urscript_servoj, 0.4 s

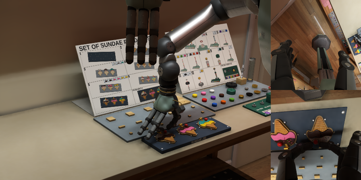R joints 42 71 -75 110 -64 -23 82, 361 -381 37, 0 1 -100, 77 63 0, 14, tips 0 -17 129, 23 100 132, 0 15 131, -23 99 133. L joints 153 32 -127 114 -72 47 -108, 449 185 507, 0 0 -100, 0 -100 0, 126, tips 0 76 145, 23 -74 147, 0 -74 147, -23 -74 147. Torso joints 811. Base. Camera 434 1120 765, 3 -93 -36, -100 -4 4
servoj([0.7266, 1.2468, -1.3077, 1.9197, -1.1160, -0.4069, 1.4246]) # right
rq_move(226) # right
set_thumb([0.000, -0.017, 0.129]) # right
set_index([0.023, 0.100, 0.132]) # right
set_middle([0.000, 0.015, 0.131]) # right
set_ring([-0.023, 0.099, 0.133]) # right
servoj([2.6638, 0.5530, -2.2122, 1.9854, -1.2521, 0.8200, -1.8769]) # left
rq_move(0) # left
set_thumb([0.000, 0.076, 0.145]) # left
set_index([0.023, -0.074, 0.147]) # left
set_middle([0.000, -0.074, 0.147]) # left
set_ring([-0.023, -0.074, 0.147]) # left
set_torso([0.811])
set_base([0.000, 0.000, 0.0000])

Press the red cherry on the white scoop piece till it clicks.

servoj([0.7365, 1.2548, -1.2986, 1.9376, -1.1393, -0.4009, 1.4409]) # right
rq_move(225) # right
set_index([0.023, 0.103, 0.128]) # right
set_ring([-0.023, 0.102, 0.130]) # right
set_base([0.000, 0.000, 0.0004])
